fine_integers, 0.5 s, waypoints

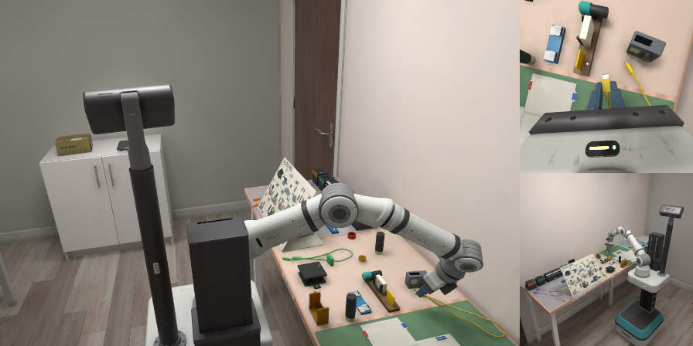R -76 -622 80, 46 15 -88, 32 -95 0, 14. Base. Camera -907 49 900, 90 -18 -39, -21 -98 -3
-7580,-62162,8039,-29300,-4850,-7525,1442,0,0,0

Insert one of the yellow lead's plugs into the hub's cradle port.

-5457,-65197,26821,-30286,2687,-10158,0,-14,0,0
